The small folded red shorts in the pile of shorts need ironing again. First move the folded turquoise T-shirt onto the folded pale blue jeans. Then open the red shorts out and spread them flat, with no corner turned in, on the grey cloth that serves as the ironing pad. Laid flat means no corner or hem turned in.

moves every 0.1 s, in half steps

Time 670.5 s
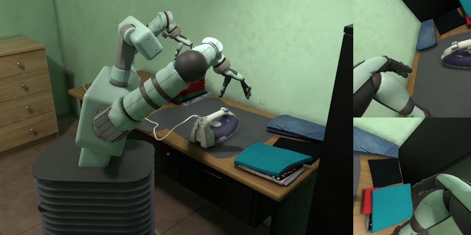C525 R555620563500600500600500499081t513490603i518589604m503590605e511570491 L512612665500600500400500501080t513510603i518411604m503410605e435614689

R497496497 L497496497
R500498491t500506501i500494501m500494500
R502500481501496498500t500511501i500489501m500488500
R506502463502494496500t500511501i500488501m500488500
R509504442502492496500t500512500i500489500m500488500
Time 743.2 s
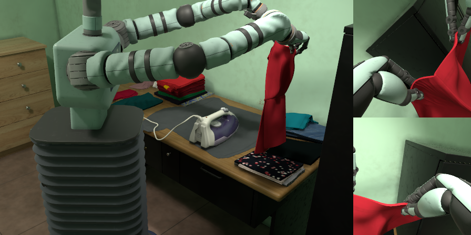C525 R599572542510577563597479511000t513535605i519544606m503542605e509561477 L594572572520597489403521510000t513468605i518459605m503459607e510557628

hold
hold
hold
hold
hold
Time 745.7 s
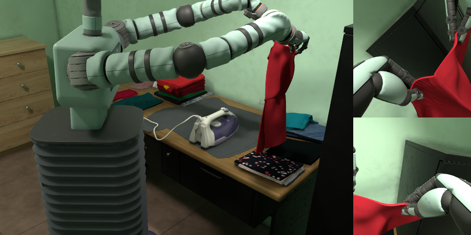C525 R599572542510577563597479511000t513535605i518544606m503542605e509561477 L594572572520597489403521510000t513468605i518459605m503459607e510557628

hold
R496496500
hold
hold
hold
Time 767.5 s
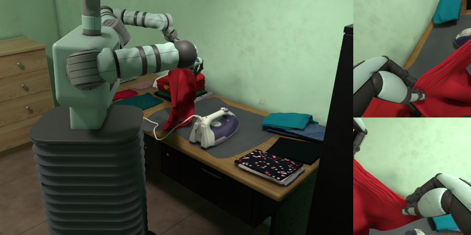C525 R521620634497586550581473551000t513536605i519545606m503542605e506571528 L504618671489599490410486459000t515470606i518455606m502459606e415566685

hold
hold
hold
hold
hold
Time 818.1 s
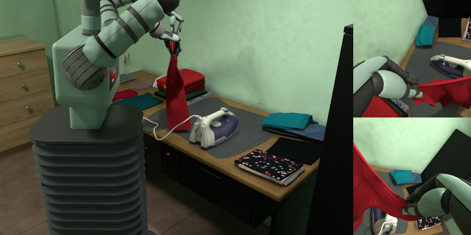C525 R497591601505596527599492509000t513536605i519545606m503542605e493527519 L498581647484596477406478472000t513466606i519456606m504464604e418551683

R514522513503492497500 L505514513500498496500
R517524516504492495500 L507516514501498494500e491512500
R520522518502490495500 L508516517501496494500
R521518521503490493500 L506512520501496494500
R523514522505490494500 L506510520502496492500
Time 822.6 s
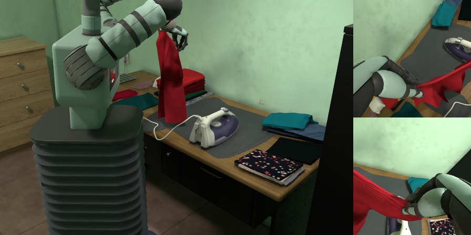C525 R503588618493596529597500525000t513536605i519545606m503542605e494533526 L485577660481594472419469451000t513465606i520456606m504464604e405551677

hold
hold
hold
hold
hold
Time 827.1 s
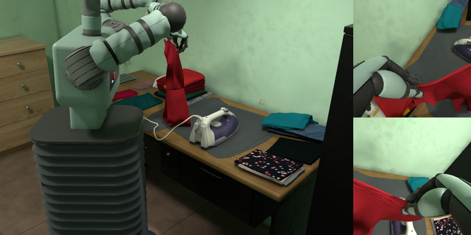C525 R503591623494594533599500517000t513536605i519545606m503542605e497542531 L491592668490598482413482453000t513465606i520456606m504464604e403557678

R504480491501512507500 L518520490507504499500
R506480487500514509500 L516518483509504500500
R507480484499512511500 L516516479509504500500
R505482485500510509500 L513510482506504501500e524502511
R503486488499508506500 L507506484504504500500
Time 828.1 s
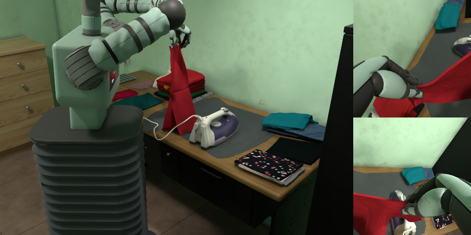C525 R505585619489593534599510504000t513536605i519545606m503542605e497540529 L497598664489599490411486456000t513465606i520456606m504464604e410555681

hold
hold
hold
hold
hold
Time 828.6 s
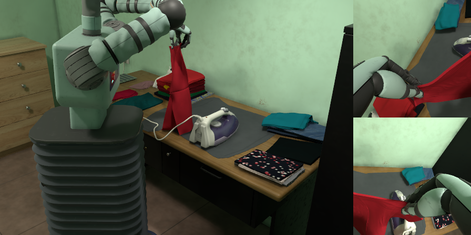C525 R506585619489593534599510504000t513536605i519545606m503541605e497540529 L497598664489599490411486456000t513465606i520456606m504464604e410555681

hold
hold
hold
hold
hold
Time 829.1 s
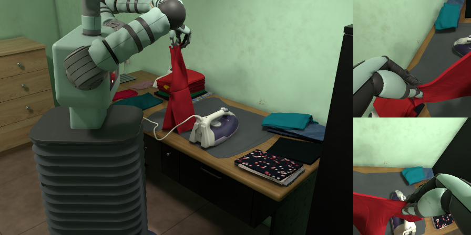C525 R506585619489593534599510504000t513536605i519545606m503541605e497540529 L497598664489599490411486456000t513465606i520456606m504464604e410555681

hold
hold
hold
hold
hold
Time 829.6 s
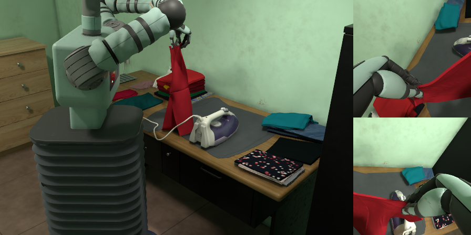C525 R505585619489593534599510504000t513536605i519545606m503541605e497540529 L497598664489599490411486456000t513465606i520456606m504464604e410555681

hold
hold
hold
hold
hold
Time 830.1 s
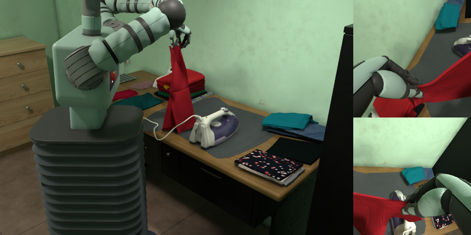C525 R505585619489593534599510504000t513536605i519545606m503541605e497540529 L497598664489599490411486456000t513465606i520456606m504464604e410555681

hold
hold
hold
hold
hold
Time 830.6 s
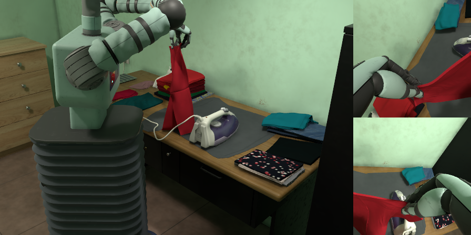C525 R505585619489593534599510504000t513536605i519545606m503541605e497540529 L497598664489599490411486456000t513465606i520456606m504464604e410555681

hold
hold
hold
hold
hold
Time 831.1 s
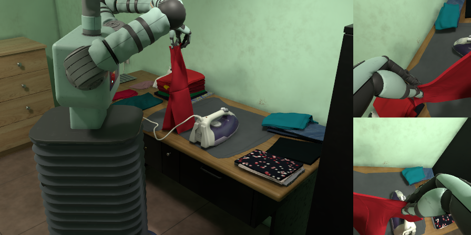C525 R505585619489593534599510504000t513536605i519545606m503541605e497540529 L497598664489599490411486456000t513465606i520456606m504464604e410555681

hold
hold
hold
hold
hold
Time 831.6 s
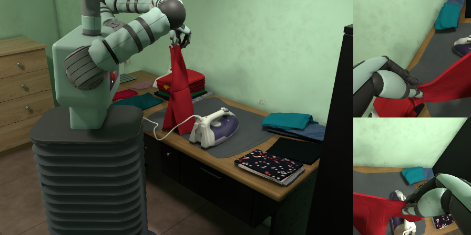C525 R505585619489593534599510504000t513536605i519545606m503541605e497540529 L497598664489599490411486456000t513465606i520456606m504464604e410555681

hold
hold
hold
hold
Li493533479
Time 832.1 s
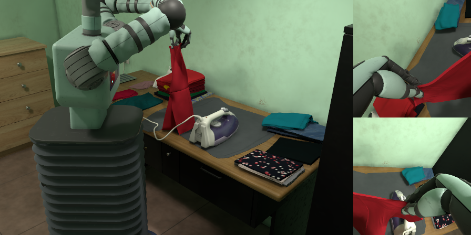C525 R505585619489593534599510504000t513536605i519545606m503541605e497540529 L497598664489599490411486456000t513465606i520456606m504464604e410555681

hold
hold
hold
hold
hold
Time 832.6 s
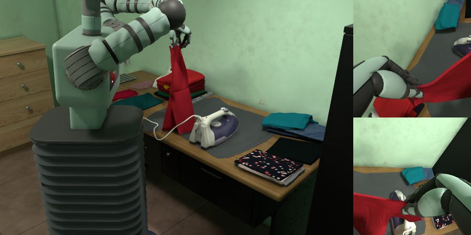C525 R505585619489593534599510504000t513536605i519545606m503541605e497540529 L497598664489599490411486456000t513466606i519456606m504464604e410555681

hold
hold
hold
hold
hold
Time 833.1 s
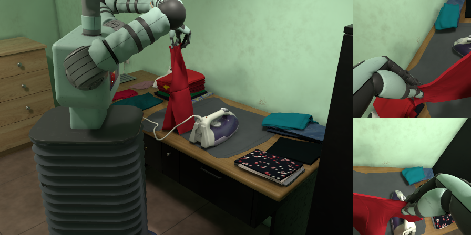C525 R505585619489593534599510504000t513536605i519545606m503541605e497540529 L497598664489599490411486456000t513466606i519456606m504464604e410555681

hold
hold
hold
hold
hold
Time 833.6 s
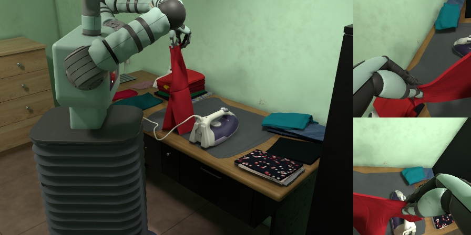C525 R505585619489593534599510504000t513536605i519545606m503541605e497540529 L497598664489599490411486456000t513466606i519456606m504464604e410555681

hold
hold
hold
hold
hold
hold
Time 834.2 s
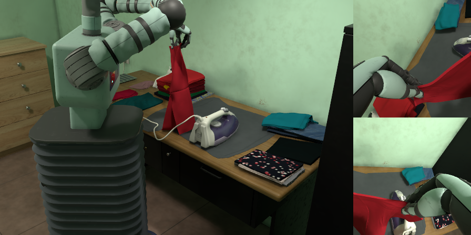C525 R505585619489593534599510504000t513536605i519545606m503541605e497540529 L497598664489599490411486456000t513466606i519456606m504464604e410555681

hold
hold
R497496497501498498500 L495492496499500502500
R497494497499496497500 L494484495498498504500
R496492498500492496500 L490476493496494505500
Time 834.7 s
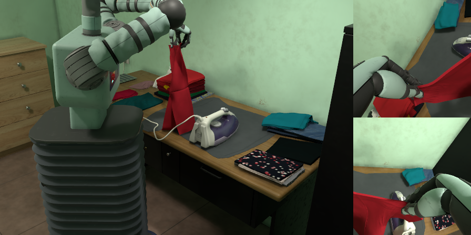C525 R505585619490594533599509506000t513536605i519545606m503542605e497540529 L497596663488599489412484455000t513466606i519456606m504464604e411555681

R495490498502490492500 L484468491495492506500
R495490498502488490500 L481462489492492507500
R495490498501486489500 L481456489491492509500
R494488499501484489500 L481454489491490511500
R494488499501484489500 L481456489491490511500
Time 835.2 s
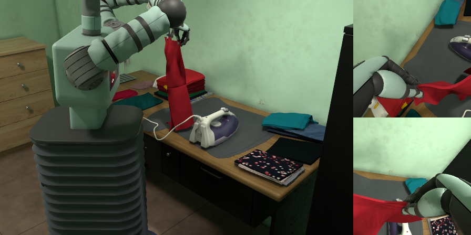C525 R505583620494594533598499519000t513536605i519545606m503541605e497538527 L492586661481596480418473450000t513466606i519456606m504464604e411552681

R495490498501486489500 L483460490491492509500e506494501
R495490498502488492500 L484466491492494507500e506496501
R495492498501492494500 L488474492493494506500e504496500
R495494498500494496500 L492482494
L494490495499498502500
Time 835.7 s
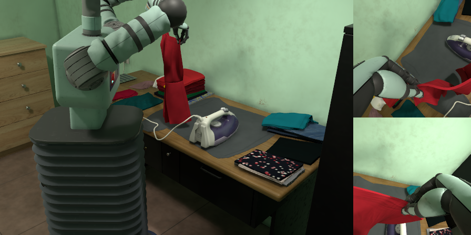C525 R504582620497594533596493528000t513536605i519545606m503541605e498538525 L489579659477594474422466447000t513466606i520456606m504465604e412551680

hold
hold
hold
hold
hold
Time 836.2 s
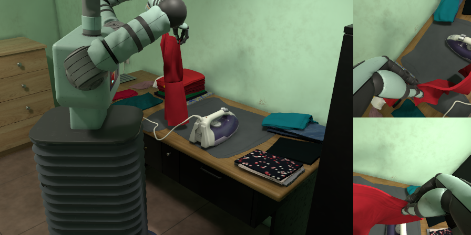C525 R504582620497594533596493528000t513536605i519545606m503541605e498538525 L489579659477594474422466447000t513465606i520456606m504465604e412550680

hold
hold
hold
R498502495 L497498497
R499508493 L495502496
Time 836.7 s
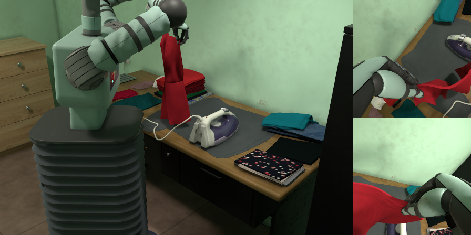C525 R504583619497594533596493528000t513536605i519545606m503541605e498538525 L489580659477594474422466447000t513465606i520456606m504465604e412550680

R500518491499502502500 L496506494499502497500
R500526491e509520504 L495510491498502495500
R502534492497502501500 L495516496499502493500
R503538493498502499500 L496520498502502492500
R507538499502498496500 L501526503505502489500
